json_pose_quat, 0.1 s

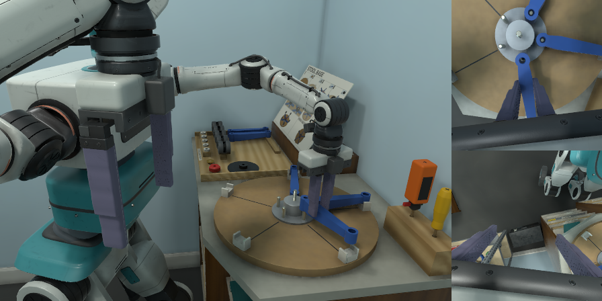R 300 -330 1122, 0 0 -100, 0 100 0, 128. L 555 108 874, 0 0 -100, 79 62 0, 25. Base. Camera 481 -667 1350, -20 90 -39, 98 22 0
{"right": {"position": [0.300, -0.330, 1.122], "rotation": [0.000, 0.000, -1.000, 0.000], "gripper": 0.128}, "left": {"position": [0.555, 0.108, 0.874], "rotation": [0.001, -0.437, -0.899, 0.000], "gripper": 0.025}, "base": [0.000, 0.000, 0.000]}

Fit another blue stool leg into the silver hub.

{"left": {"position": [0.555, 0.108, 0.869], "rotation": [0.000, -0.437, -0.899, 0.000], "gripper": 0.000}}
